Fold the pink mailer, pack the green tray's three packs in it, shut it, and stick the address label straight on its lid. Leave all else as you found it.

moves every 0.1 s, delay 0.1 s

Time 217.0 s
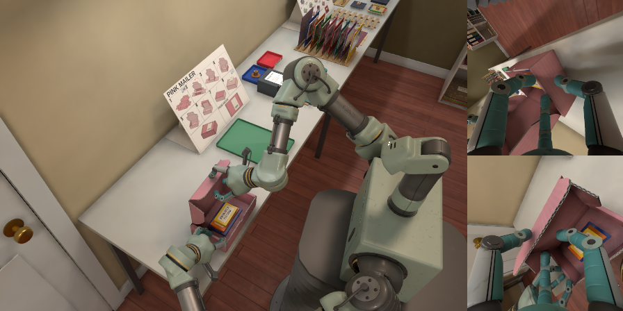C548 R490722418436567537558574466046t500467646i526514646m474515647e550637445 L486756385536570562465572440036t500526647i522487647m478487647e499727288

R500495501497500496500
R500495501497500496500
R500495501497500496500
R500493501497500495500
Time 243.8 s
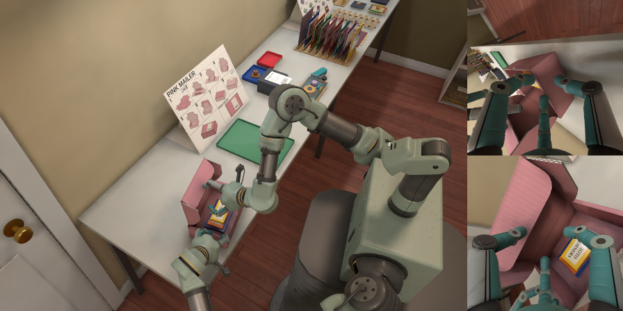C548 R485738419436559549558579479068t500458646i536521646m464521647e539646429 L487757386524569569484572433037t500526647i524487647m479485646e502731284

Rt500501500 Lm496503502
Rt500500501 Lm496503502
Li502523494m496504502
Rt500500501 Li501523494
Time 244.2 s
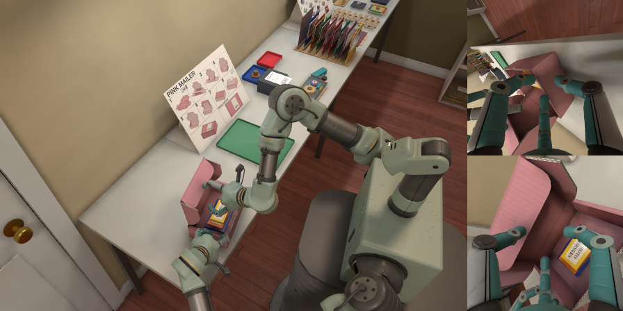C548 R485738419436560549558579479068t500457646i536521646m464521647e539647429 L487756387523569569484572433037t500526647i524487647m479486646e502731284

Lm495504502
R503500501t500501499
R511500498t500501499 Lm495504503
R519500495
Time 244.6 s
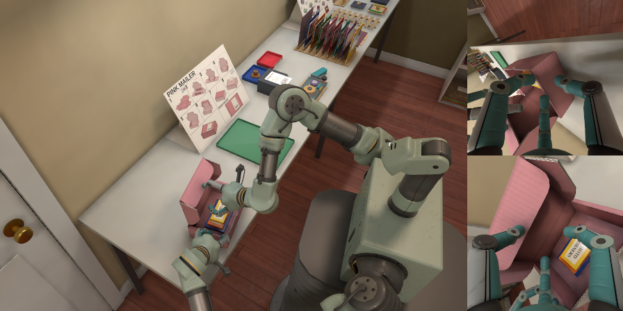C548 R486739419436560548558579479070t500455647i536521646m464521647e539647429 L487756387523569569484572433036t500526647i524487647m479486646e502731284

R524501493 Li500523494m494505503
R525503492
R525505492e499499486 Li500520495
R524508493 L504514501i499519495
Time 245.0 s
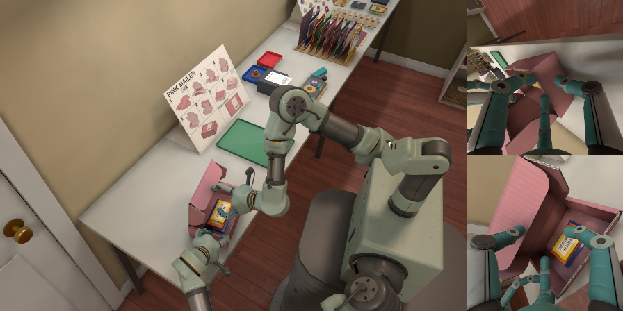C548 R494739416436560548558579479070t500455646i536521646m464521647e540645426 L487756386523569569484572433036t500526647i524490646m478486647e502731284

R523511493 Li499518496m494505502
R521514494500500499500
R520516494 Li499517496
R517515495499500498500e492515496
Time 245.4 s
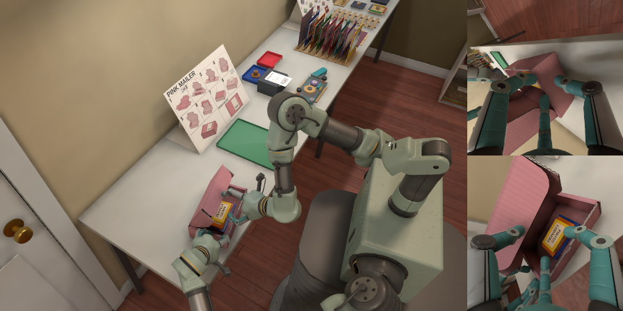C548 R503743413436560548558579479070t500455646i536521646m464521647e538647421 L487756386523569569484572433036t500526647i524490646m478486647e502731284

R511510498e494511501 Li498516496m493506502
Re497506504 Li498516497
R501501501 Li498515497
R500500501
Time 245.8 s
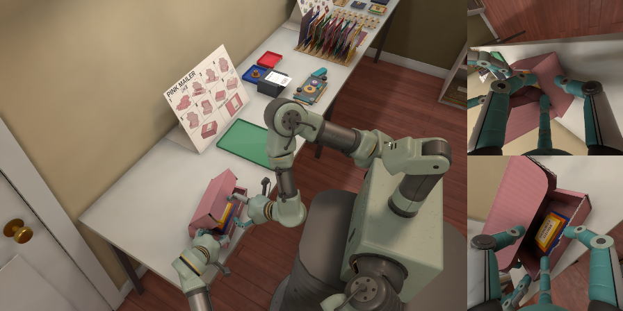C548 R506747412437561548559578479069t500456646i536521646m464521647e536651419 L487756386523569569484572433036t500526647i524490646m478486647e502731284

Li498514497
Rt500501501
Li498514497m493507501
Li498513497
hold
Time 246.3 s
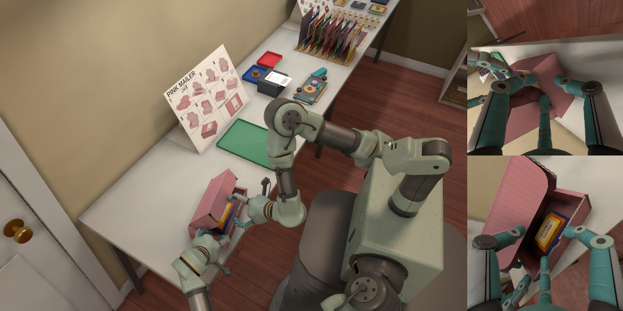C548 R506747412437561548559578479069t500456647i536521646m464521647e536651419 L487756386524569568484572433036t500526647i523489646m477486647e502731284

R501502501 Li498512498
R505507500500499499500t500500499 L503513502m494508502
R508513499 L503512502i498512498
R510517498499500498500e491519501 L503511502497501500500
R509518499e490523505 Li498511498m494509501
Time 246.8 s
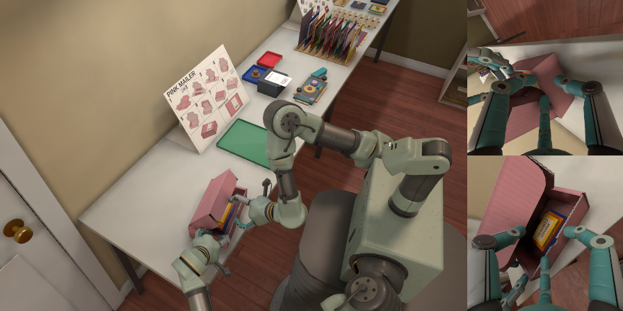C548 R508749411437561548560578479069t500456646i536521646m464521647e535653418 L487756386524569568483572433036t500526647i523489646m477486647e502731284

R508518499t500499500e491523503 L503510502
R506516500t500501500e493519497 Li498510498
R504510499t500502500e496512496 Li498509498
L503511502
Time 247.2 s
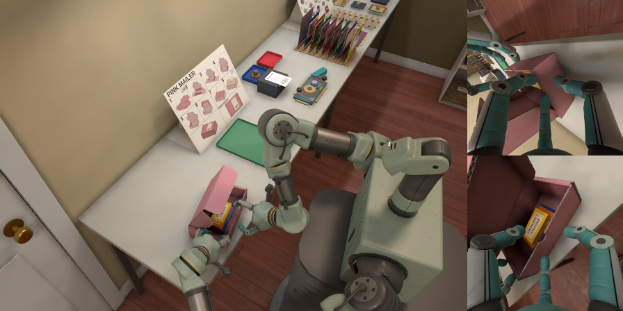C548 R510755411438562547561577478069t500456646i536521646m464521647e532660418 L487756386524569568483572433036t500526647i523490646m477487647e502731284

Li498508498
Lm495509501
Li498507499
hold
Li498506499
hold
Li498505499
R502495501499499498500 L503509502
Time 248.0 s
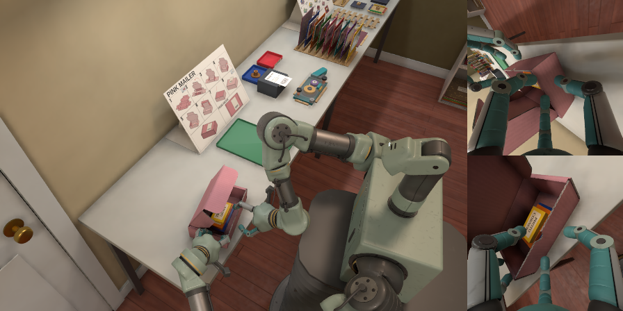C548 R511757410438562547561577478068t500457646i536521646m464521647e532662418 L487756386524569568483572433036t500526647i523489646m477486647e502731284

R506482500495498492500 L502506502498502500500i498504499
R510468499491497486500 L501502502498502502500
R511459499489496483500 L500498503498503503500
R510457500488496482500 L499495503499502503500i498503499
